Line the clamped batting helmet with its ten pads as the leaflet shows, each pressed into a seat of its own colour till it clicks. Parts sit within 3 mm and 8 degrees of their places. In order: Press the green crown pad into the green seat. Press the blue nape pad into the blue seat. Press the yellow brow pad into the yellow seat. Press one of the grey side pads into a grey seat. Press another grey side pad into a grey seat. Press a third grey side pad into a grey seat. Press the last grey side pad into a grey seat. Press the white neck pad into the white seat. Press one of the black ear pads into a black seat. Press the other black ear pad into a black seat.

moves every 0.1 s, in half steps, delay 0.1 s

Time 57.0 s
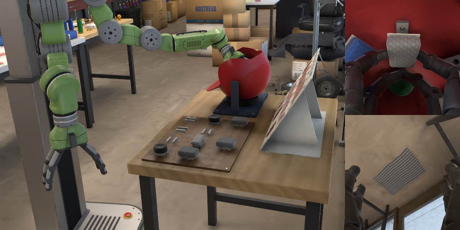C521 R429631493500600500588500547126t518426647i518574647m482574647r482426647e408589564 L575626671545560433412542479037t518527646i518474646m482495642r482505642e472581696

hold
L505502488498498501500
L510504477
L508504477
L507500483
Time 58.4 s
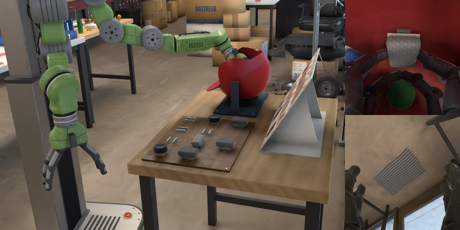C521 R429631493500600500588500547126t518426647i518574647m482574647r482426647e408589564 L578627665544560433411541478037t518527646i518474646m482495642r482505642e474580694

L503500492
L503500489
L504502486
L506502486
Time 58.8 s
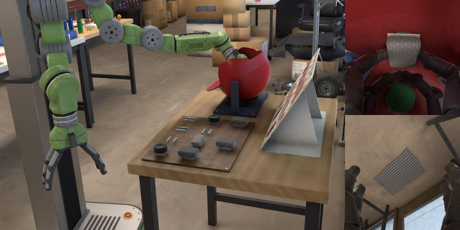C521 R429631493500600500588500547126t518426647i518574647m482574647r482426647e408589564 L578627664545559433412541477037t518527646i518474646m482495642r482505642e474580693

L507504483i499543477r500470479
L508504480501502502500i499543478
L507504478
L508504477
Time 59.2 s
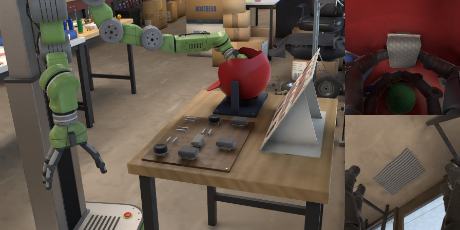C521 R429630493500600500588500547126t518426647i518574647m482574647r482426647e408589564 L578627663545559433412541477037t518527646i518474646m482495642r482505642e475580693

hold
L506504481
L503502492
L499498503
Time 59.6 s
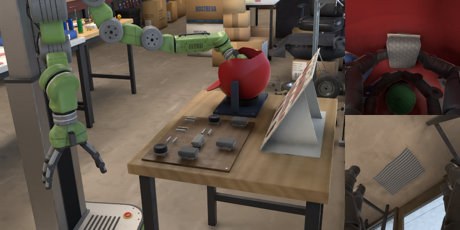C521 R429630493500600500588500547126t518426647i518574647m482574647r482426647e408589564 L578627663545558433412542477037t517527646i518474646m482495642r482505642e475580693

L498498505
L498498505
hold
hold
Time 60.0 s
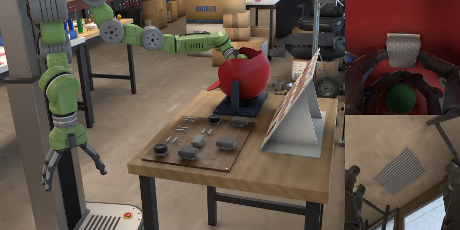C521 R429631492500600500589500546126t518426647i518574647m482574647r482426647e408589564 L578627663545559433412541478037t518527646i518474646m482495642r482505642e475580693

hold
hold
Lt500476491i500535485m500524485r500477485
L499498503t500492498i500513497m500509496r500491496
